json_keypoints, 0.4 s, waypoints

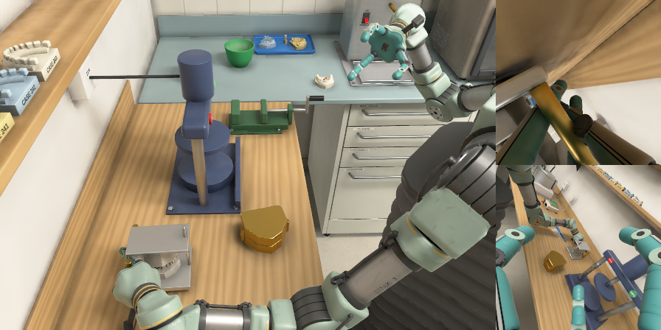R 399 -64 1228, -15 98 -9, 97 17 17, 111, tips 0 -66 147, 54 31 147, -54 31 147. L 575 580 921, 93 -15 -34, 18 98 6, 33, tips 0 -30 134, 14 -18 156, -16 -13 156. Camera -3 767 1677, 53 -54 -66, -72 -69 -1
{"right": {"points": [417.0, -181.8, 1239.0, 334.8, -74.7, 1217.2, 462.3, -52.7, 1239.5], "thumb": [0.0, -65.8, 146.8], "index": [54.1, 31.3, 146.9], "middle": [-54.2, 31.3, 146.9]}, "left": {"points": [463.8, 598.6, 961.3, 580.0, 606.3, 922.1, 570.4, 554.4, 919.0], "thumb": [0.0, -29.5, 133.7], "index": [14.4, -18.0, 156.3], "middle": [-15.7, -13.4, 156.4]}}

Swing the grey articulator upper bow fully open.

{"right": {"points": [397.6, -82.2, 1254.5, 342.7, 31.7, 1223.5, 430.1, 42.6, 1272.9], "thumb": [0.0, -54.2, 146.7], "index": [38.1, 21.8, 146.8], "middle": [-38.1, 21.8, 146.8]}, "left": {"points": [465.6, 598.4, 974.4, 587.4, 606.1, 959.2, 578.9, 553.0, 958.8], "thumb": [0.0, -46.6, 115.5], "index": [13.3, -3.7, 154.5], "middle": [-15.1, -2.2, 155.2]}}
